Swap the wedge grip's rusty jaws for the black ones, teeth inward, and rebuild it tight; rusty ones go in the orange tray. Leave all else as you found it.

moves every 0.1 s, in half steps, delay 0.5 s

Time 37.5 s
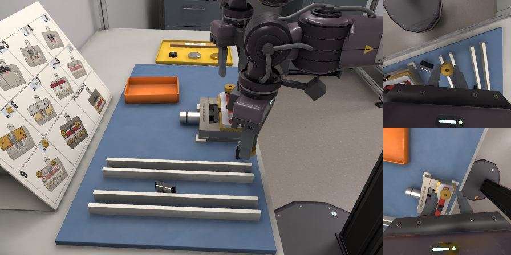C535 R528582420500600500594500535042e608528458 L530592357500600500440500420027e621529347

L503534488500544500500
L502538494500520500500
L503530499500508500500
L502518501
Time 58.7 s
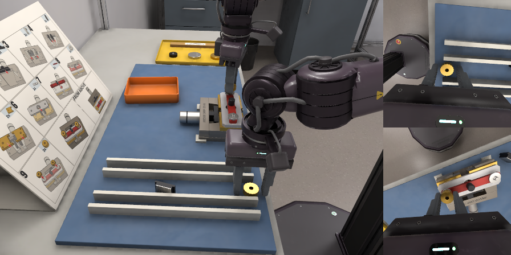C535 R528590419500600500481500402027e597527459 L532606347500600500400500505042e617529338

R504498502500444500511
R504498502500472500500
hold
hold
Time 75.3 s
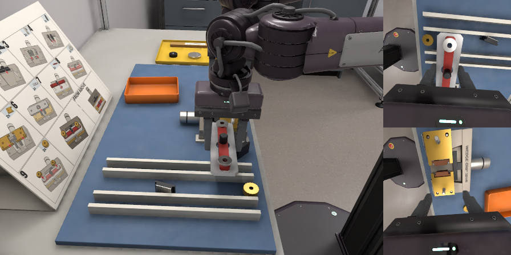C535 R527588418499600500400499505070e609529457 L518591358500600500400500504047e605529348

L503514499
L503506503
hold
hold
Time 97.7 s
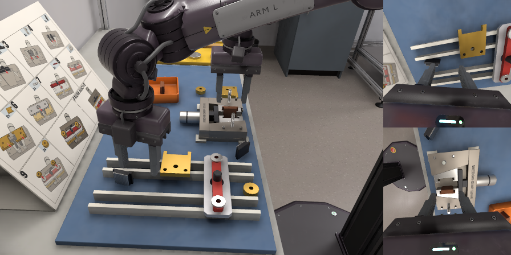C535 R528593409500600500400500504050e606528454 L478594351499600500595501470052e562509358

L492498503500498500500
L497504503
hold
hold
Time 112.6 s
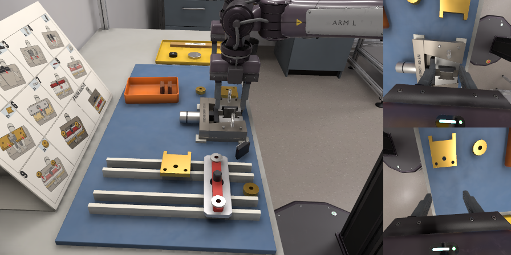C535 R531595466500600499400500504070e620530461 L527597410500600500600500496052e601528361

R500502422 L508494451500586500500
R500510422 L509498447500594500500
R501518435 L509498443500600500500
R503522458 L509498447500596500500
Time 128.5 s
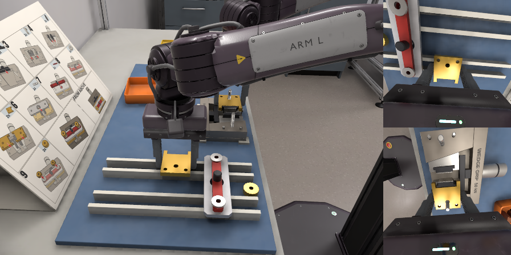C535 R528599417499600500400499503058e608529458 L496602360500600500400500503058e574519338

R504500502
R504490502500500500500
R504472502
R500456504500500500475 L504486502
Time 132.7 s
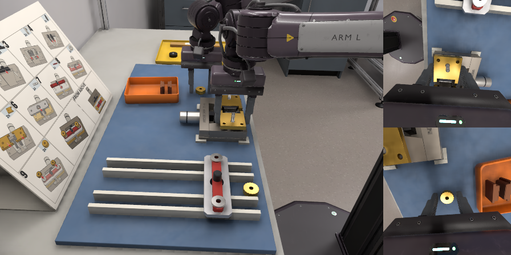C535 R510606444501600500400501506042e596526460 L527599394500600500400500503058e595528345

R502498501
R502498501500500500472
hold
hold
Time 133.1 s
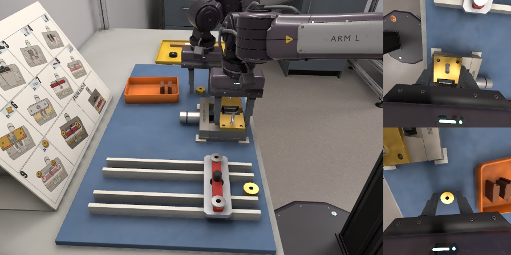C535 R510606444501600500400501506042e596526460 L527599394500600500400500503058e595528345

hold
hold
hold
L503502499500500500510
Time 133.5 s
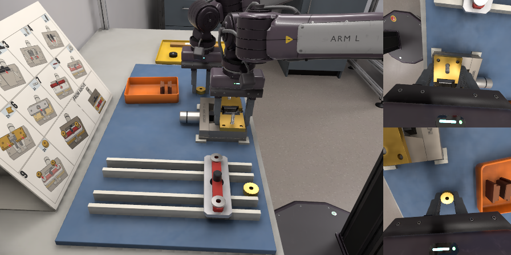C535 R510606444500600500400500506027e596526460 L527599394500600500400500503058e595528345

L503502499500500500509
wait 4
L502490501
L502474501
L500462496500500500495
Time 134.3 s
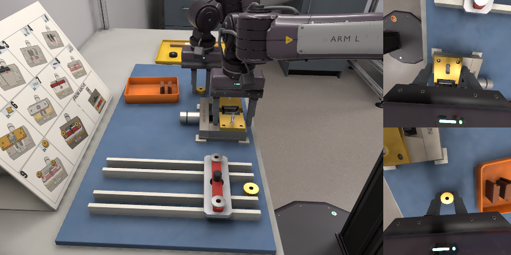C535 R510606444500600500400500506027e596526460 L527599394500600500400500503067e595528345

L498460488
L495468465
L488478436
L481486412
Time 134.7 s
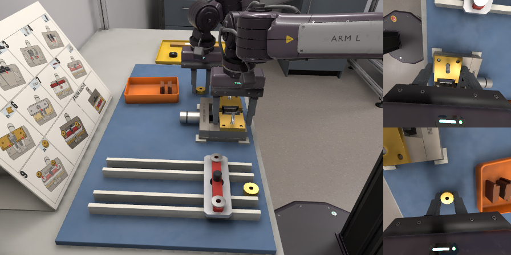C535 R510606444501600500400500506027e596526460 L527597394500600500400500503067e596528346

L478492397
L478494388
L478494388
L479500400
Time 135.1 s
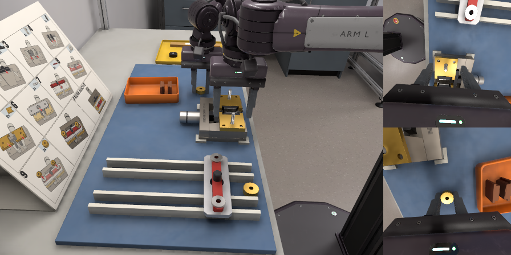C535 R510606444500600500400500506027e596526460 L525590386500600500400500503062e599529350

L481508416e486496466
L487514438e490496461
L497520466
L500516485
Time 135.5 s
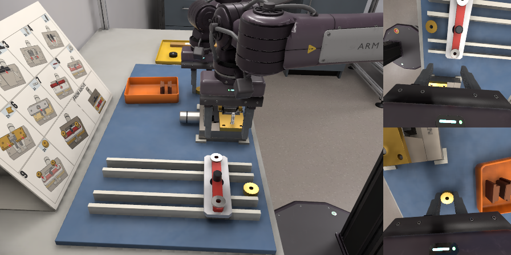C535 R510606444500600500400500506027e596526460 L520589365500600500400500503062e599529348

L502508496
L502500501
hold
hold
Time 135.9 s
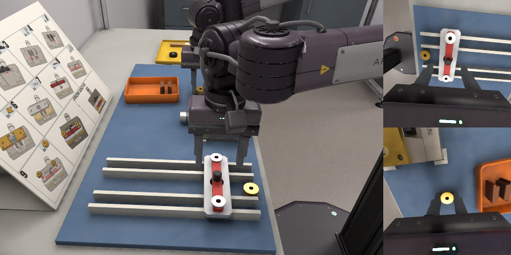C535 R510606444500600500400500506027e596526460 L516592348500600500400500503062e596528340

hold
hold
L503498503
hold
L501498503
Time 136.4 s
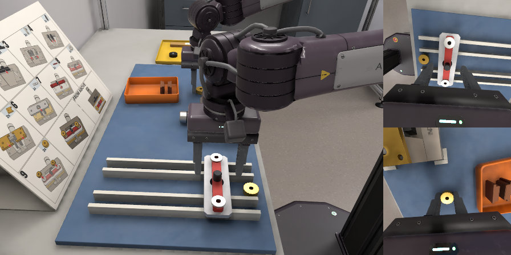C535 R510606444500600500400500506027e596526460 L515593347500600500400500503062e596527339

hold
L502498501
L502500501
L503512499499502502500
L503524499
L503528499
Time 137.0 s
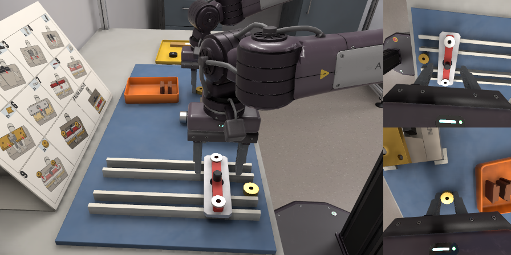C535 R510606444500600500400500506027e596526460 L515593348500600500400500503062e596527339

L502528501
L502522501
L502514501
hold
L504500502
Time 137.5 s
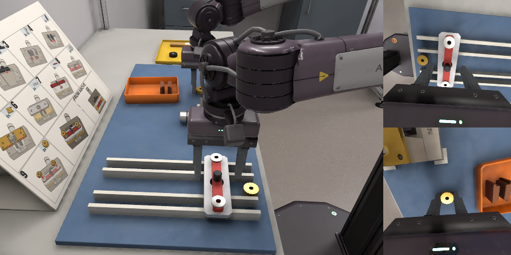C535 R510606444500600500400500506027e596526460 L515597348500600500400500504062e596527334

L502498501500500500460
L502498501500500500460
L502498501500500500460
hold
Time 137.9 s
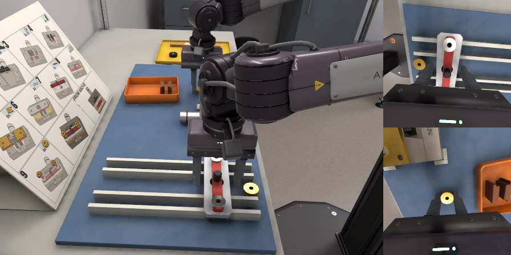C535 R510606444500600500400500506027e596526460 L515602348500600500400500504062e596526332

hold
L502498501500500500460
L502498501500500500490
L502498501500500500490
L502498501500500500490
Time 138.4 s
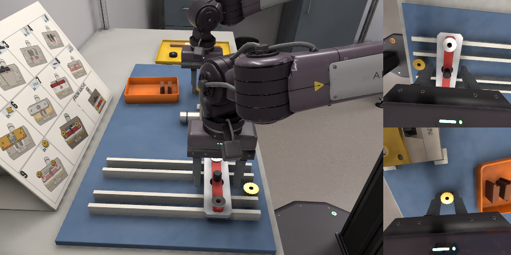C535 R510606444500600500400500506027e596526460 L515602348500600500400500504058e596526332

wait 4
L501482503
L502466505
L506456516
L509452530
L513458556
L516466576
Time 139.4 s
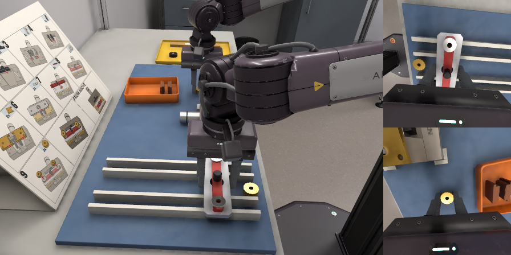C535 R510606444500600500400500506027e596526460 L515602348500600500400500504047e595526332

L519472588
L519476593
L519480593
L519480593
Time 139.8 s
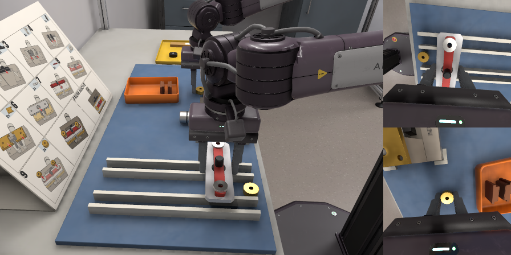C535 R510606444500600501400500506027e596526460 L516592352500600500400500504047e598528342

L521478594
L519478593
L517482588
L517490579
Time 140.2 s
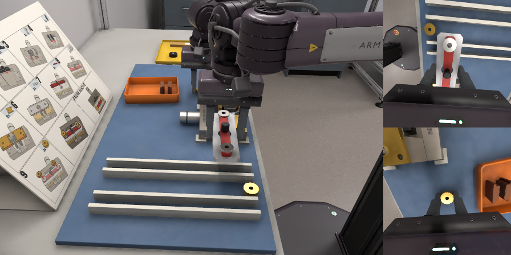C535 R510606444500600500400500506027e596526460 L521587372500600499400500504047e600529351

L514504558
L510516539
L505524519
L504526506
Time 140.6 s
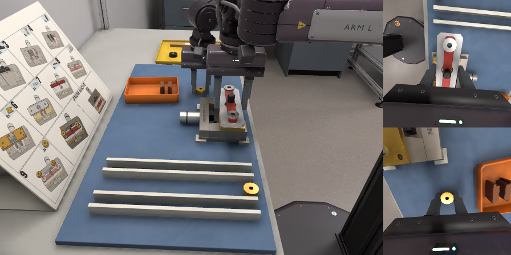C535 R510606444500600500400500506027e596526460 L525583393500600499400500504047e600528357

L502514501
L503502499
hold
hold
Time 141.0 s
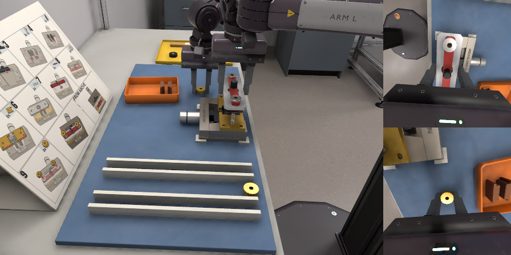C535 R510606444500600500400500506027e596526460 L528585405500600499400500504047e597528356

hold
hold
hold
L501496498
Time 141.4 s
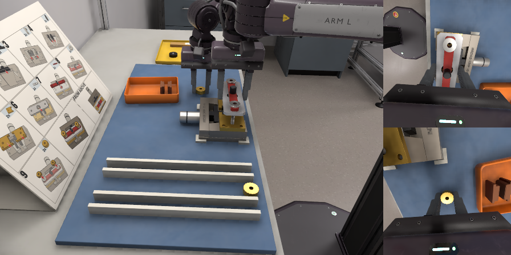C535 R510606444500600500400500506027e596526460 L528588405500600500400500504047e596528355

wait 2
L503498499
hold
L503500499
L501506498
L501510498
L501512498
L503516499
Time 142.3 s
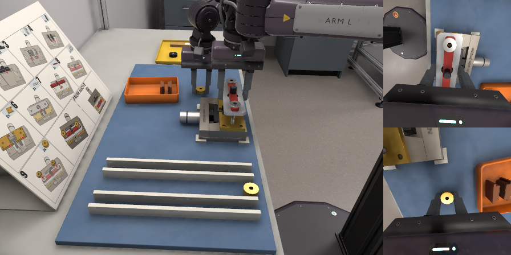C535 R510606444500600500400500506027e596526460 L528588405500600500400500504047e596528355

L503524499
L500524500
L501518498
L503510499
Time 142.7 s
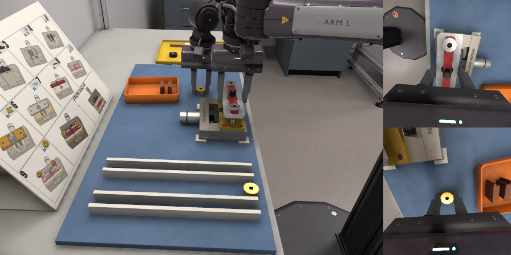C535 R510606444500600500400500506027e596526460 L528591405500600500400500504047e595527353

hold
hold
hold
L503502499502500501512
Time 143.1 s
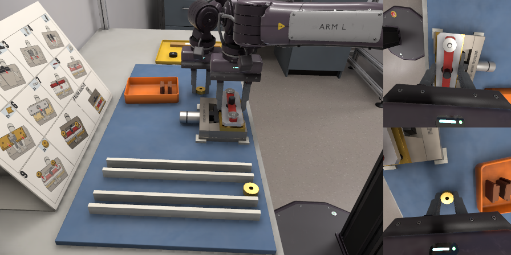C535 R510606444500600500400500506027e596526460 L527596405500600500400500504047e592527351

hold
hold
hold
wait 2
L502488501500500500483
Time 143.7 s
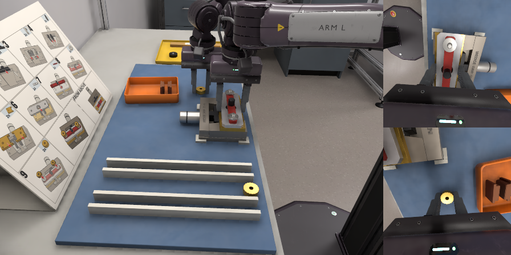C535 R510606444500600500400500506027e596526460 L527597405500600500400500504047e592527350

L504470502
R503490499 L505460493
R503476499 L506462474
R504468495499484502500 L508476445
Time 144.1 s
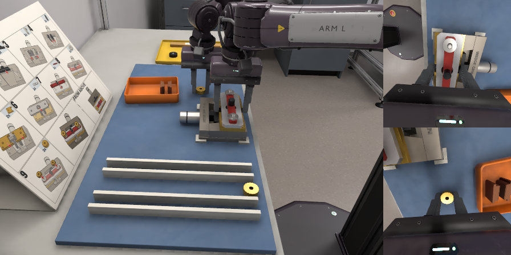C535 R510606444500600500400500506027e596526460 L527597405500600500400500504059e592527350

R511468489500458500500 L511494413
R513470484500434500500 L512508390
R516470477500414500500 L513514377
R522472474500404500500 L515516372
